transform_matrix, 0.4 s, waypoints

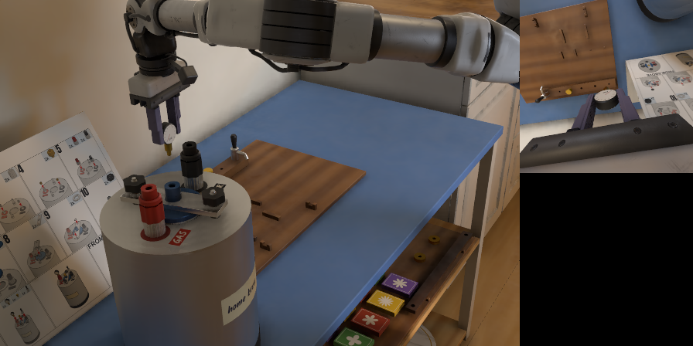R 833 64 221, 0 0 -100, 15 99 0, 38. Base. Camera 215 1001 776, 36 -78 -51, -92 -39 -5
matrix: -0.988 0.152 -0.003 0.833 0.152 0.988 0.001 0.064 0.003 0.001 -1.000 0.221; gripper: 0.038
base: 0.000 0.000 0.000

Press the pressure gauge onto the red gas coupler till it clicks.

matrix: -0.997 0.077 -0.001 0.794 0.077 0.997 0.005 0.137 0.002 0.005 -1.000 0.347; gripper: 0.028
